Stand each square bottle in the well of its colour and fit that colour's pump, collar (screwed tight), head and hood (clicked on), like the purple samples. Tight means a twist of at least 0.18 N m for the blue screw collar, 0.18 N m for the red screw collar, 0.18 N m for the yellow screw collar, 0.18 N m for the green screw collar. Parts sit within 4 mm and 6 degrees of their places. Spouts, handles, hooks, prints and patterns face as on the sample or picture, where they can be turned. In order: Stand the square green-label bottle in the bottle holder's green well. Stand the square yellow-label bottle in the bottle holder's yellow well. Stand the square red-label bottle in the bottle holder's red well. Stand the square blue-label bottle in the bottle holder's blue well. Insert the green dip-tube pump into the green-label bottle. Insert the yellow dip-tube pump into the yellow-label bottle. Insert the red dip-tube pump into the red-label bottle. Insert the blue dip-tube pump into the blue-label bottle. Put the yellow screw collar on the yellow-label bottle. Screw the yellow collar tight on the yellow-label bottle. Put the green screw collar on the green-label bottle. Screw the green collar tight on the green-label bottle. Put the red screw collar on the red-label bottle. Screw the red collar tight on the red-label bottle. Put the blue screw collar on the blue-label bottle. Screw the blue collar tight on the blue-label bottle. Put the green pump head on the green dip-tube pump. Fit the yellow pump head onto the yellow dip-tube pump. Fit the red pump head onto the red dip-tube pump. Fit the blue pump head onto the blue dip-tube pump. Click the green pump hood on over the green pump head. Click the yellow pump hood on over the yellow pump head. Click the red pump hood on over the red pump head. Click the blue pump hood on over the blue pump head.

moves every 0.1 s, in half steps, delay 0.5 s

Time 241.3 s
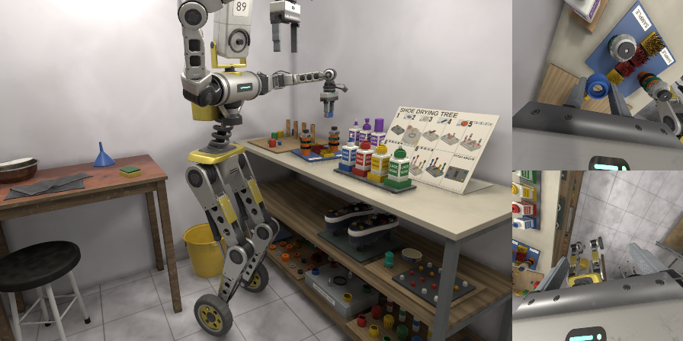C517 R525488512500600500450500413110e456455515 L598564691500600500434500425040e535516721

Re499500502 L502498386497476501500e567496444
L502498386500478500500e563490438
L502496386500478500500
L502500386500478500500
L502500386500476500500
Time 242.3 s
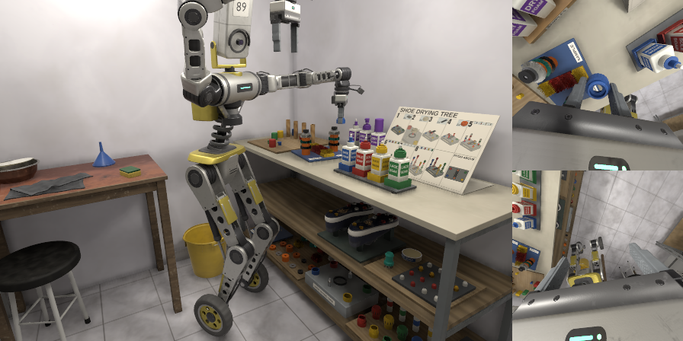C517 R525488512500600500450500413110e456455515 L599563630499600501470500405040e568514691

L501512440498488499500e510498445
L501512471
L500508491
L500506500
hold
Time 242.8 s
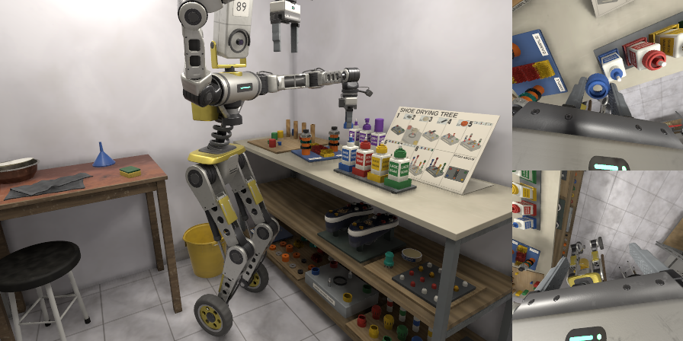C517 R525488512500600500450500413110e456455515 L600564603499600501488500401040e577514671

hold
hold
hold
L502518501501500498500
L503536499
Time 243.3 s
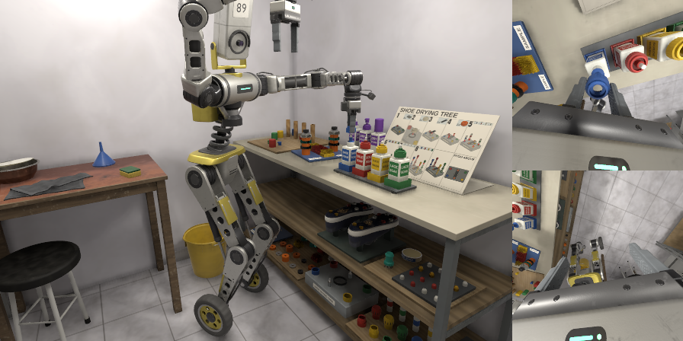C517 R525488512500600500450500413110e457456516 L600567595499600500494500400040e578514664

L501542498
L501538498
L500532500
L499526502
L500518500
L500512500500506500500
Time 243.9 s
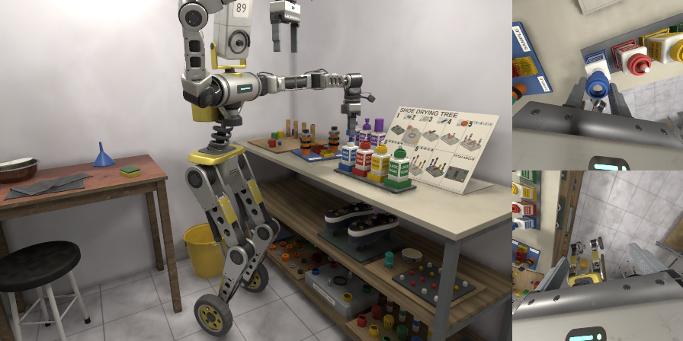C517 R525488512500600500450500413110e457456515 L600572595500600500494500400040e578517664

L500506500500542500500
L500506500500582500500
L500506500500604500500
L500506500500608500500
L500506500500610500500
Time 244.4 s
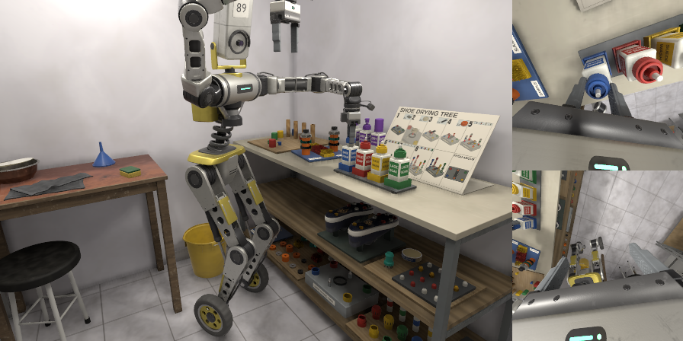C517 R525488512500600500450500413110e457456515 L600579595500600500493500400040e578519664

L500506500500610500500
L500506500500608500500
L500506500500608500500e501494498
L500506500500608500500
L500506500500610500500
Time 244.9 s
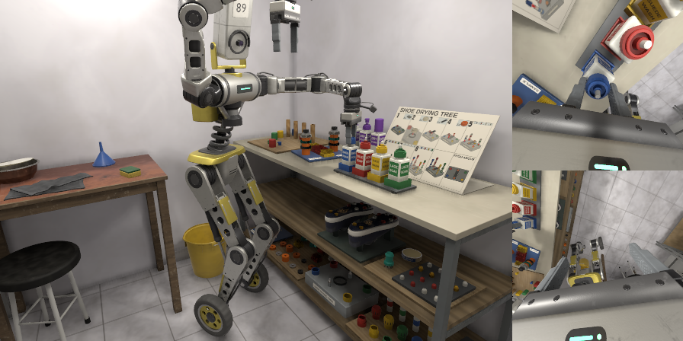C517 R525488512500600500450500413110e457456515 L601579595500600500425500434040e578520664

L500506500500610500500
L500506500500608500500
L500506500500608500500
L500506500500608500500
L500506500500610500500
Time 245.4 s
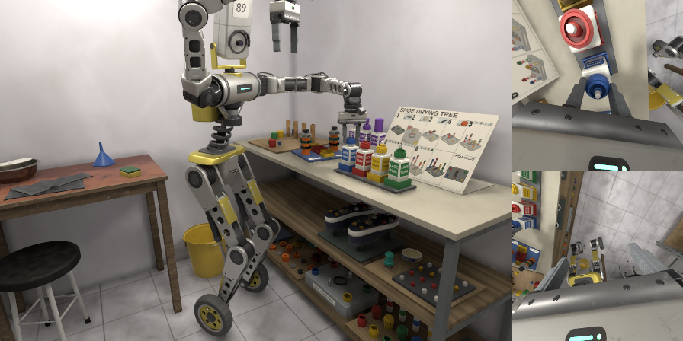C517 R525488512500600500450500413110e457456515 L601579595500600500403500525040e578519664

L500506500501610498500
L500506500501608498500
L498506499500608500500e501494498
L500506500500608500500
L500506500500604500500
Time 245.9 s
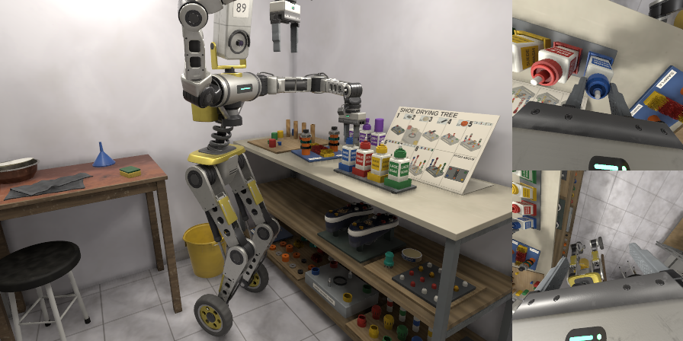C517 R525488512500600500450500413110e457456515 L601579595500600500467500594040e578519664

L499506502500578500500
L499506502502546501510
L500504500502520501500
L500502500
hold
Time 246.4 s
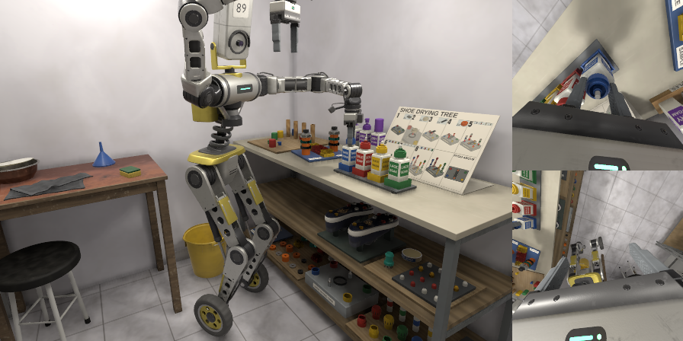C517 R525488512500600500450500413110e457456516 L601579595500600500560500580040e578519664

L500500500500494500500
L500500500500458500500
L500500500500418500500
L500500500500398500500
L500500500500394500500
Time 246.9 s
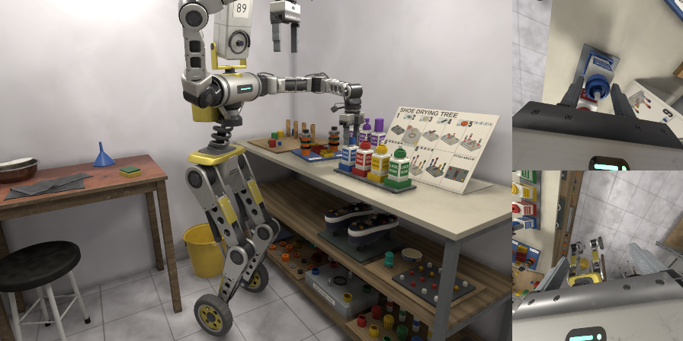C517 R525488512500600500450500413110e457456516 L601580595500600500581500559050e578519663

L500500500500394500500
L500500500500394500500
L500500500500394500500e501494498
L500500500500394500500
L500498500501394498500
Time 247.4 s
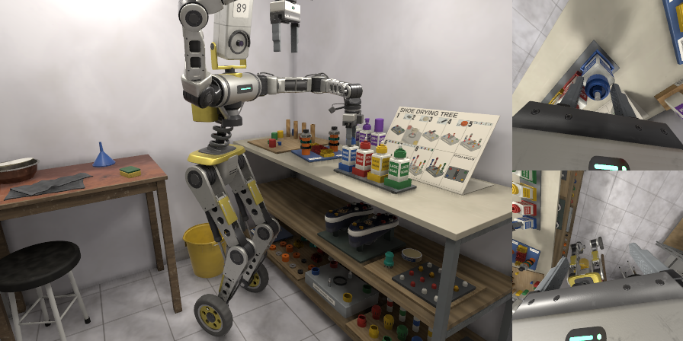C517 R525488512500600500450500413110e457456516 L601580595500600500535500594050e578520663

L500500500501394498500
L500500500500394500500
L500500500500394500500
L500500500500394500500
L500500500500394500500
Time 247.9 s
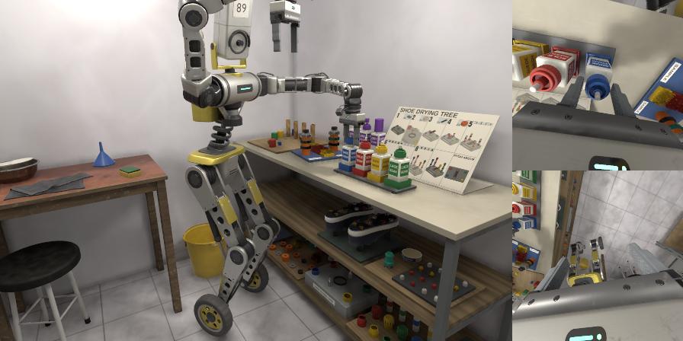C517 R525488512500600500450500413110e457456516 L601580595500600500442500582050e578519663

L500500500500394500500e501494498
L500500500500394500500
L500500500501394498500
L500502500501394498500
L500500500500394500500
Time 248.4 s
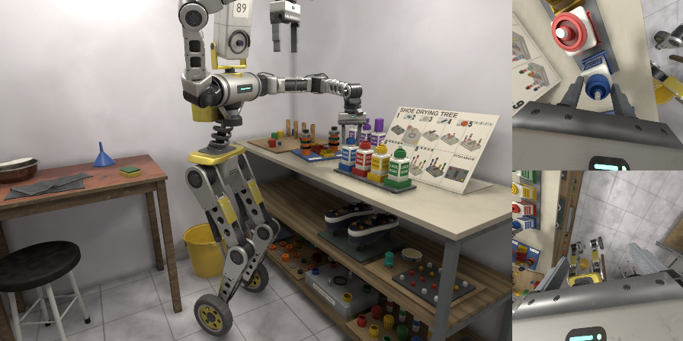C517 R525488512500600500450500413110e457456516 L601580595500600500400500498050e578520663

L500500500500394500500
L500500500500394500500
L500500500500394500500
L500500500500394500500
L500500500500394500500e501494498
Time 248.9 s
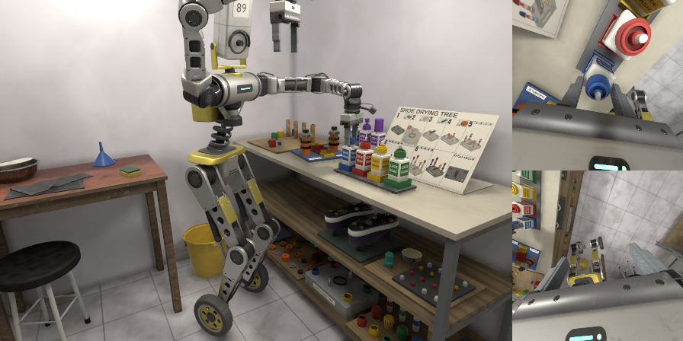C517 R525488512500600500450500413110e457456516 L601580595500600500445500417050e578520663

L500500500500394500500
L500500500500394500500
L500500500500394500500
L500500500500398500500
L500500500500426500500
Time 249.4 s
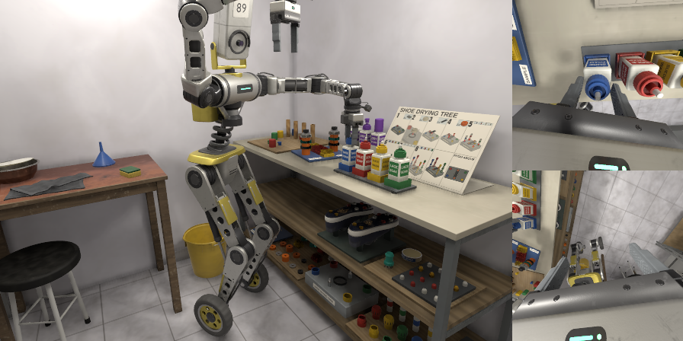C517 R525488512500600500450500413110e457456516 L601580595500600500538500407050e578520664

L500500500500456500500
L500500500500480500500
hold
hold
L500500500500502500485
